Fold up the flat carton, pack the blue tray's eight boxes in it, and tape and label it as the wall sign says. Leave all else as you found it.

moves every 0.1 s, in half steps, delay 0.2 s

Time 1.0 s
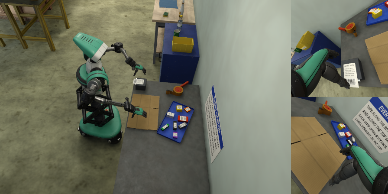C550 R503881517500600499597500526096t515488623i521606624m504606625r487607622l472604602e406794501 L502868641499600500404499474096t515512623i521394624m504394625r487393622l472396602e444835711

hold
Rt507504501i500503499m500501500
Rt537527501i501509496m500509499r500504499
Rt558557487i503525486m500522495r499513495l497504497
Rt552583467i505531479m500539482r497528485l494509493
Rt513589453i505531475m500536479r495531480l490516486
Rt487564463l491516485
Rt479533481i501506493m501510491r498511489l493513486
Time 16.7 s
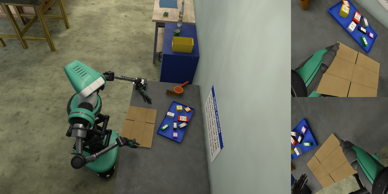C550 R494880463524535590532585458030t556604574i527643597m505653602r483645598l460622587e396859399 L512889562481551416422441481029t555396574i526359600m504346602r483355597l461379588e424866631

L492514518511530474500
L492512518511530474500
L493514521512530477500i500498498
L493512521512530477500i500500499
L494512519510530476500i500500499
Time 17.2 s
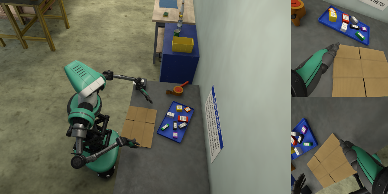C550 R494880463524535590532585458030t556604574i527643597m505653602r483645598l460622587e396859399 L510893567473564428408460499030t555396574i526356597m504346602r483355597l461379588e422865633

L492512518510530476500l500501500
L492512520510530476500i501499498
L492512520512530477500l499498497
L492514520512530477500l499496495
L492514518510530476500
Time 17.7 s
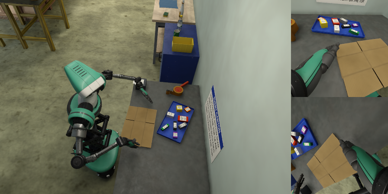C550 R494880463524535590532585458030t556604574i527643597m505653602r483645598l460622586e396859399 L508897574470577444405480524029t555396574i527359600m504346602r483355597l461382591e420864634

L492514520511530474500
L492514520510530476500i500497497
L492512520510530476500
L490512520510530476500i500497497
L490514520512530477500i500498497
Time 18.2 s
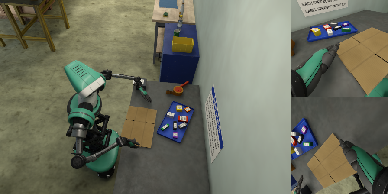C550 R494880463524535590532585458030t556604574i527643597m505653602r483645598l460622586e396859399 L507900579474587458411496545029t555396574i527358599m504346602r483355597l461380588e418864634

L490514520512530477500
L490514520510530476500
L490514520510530476500i500499498
L490514520512530477500i500499498
L490514520513530475500i500498497
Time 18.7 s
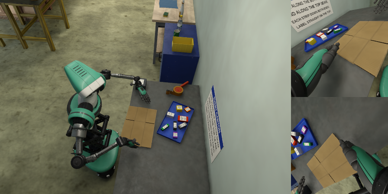C550 R494880463524535590532585458030t556604574i527643597m505653602r483645598l460623586e396859399 L504904584484595472427508567029t555396574i527358599m504346602r483355597l461380588e415864635

Rl500501498 L490514520510530476500i500498497
L490514520510530476500
L489514521512530477500
L489514521512530477500
L489514521510530476500
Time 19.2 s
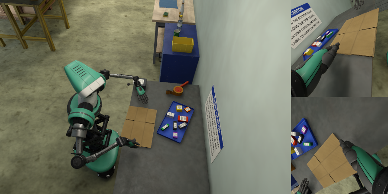C550 R494880463524535590532585458030t556604574i527643597m505653602r483645598l460622587e396859399 L502908590501599484452514587029t555396574i526359600m504346602r483355597l461379588e411865635

L490512518508524480500
L493508512505518487500
L498504506505510493500
hold
L500500500
